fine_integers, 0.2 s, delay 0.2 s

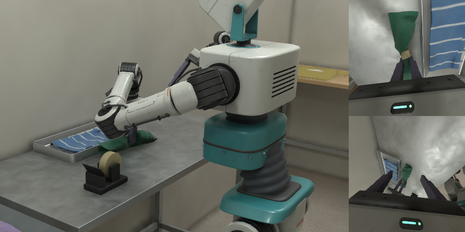R 423 -227 1004, 36 50 -79, -91 0 -42, 100. L 490 11 862, 7 -11 -99, 100 0 7, 19. Base. Camera -570 1328 1446, 53 -80 -28, -83 -56 3
42277,-22710,100410,-18547,16425,861,10031,48962,1080,86199,21375,21221,-381,1920,0,0,0

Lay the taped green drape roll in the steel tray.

42280,-22716,100403,-18546,16426,861,10032,49176,1282,88680,21408,21270,-473,1519,-11,0,0
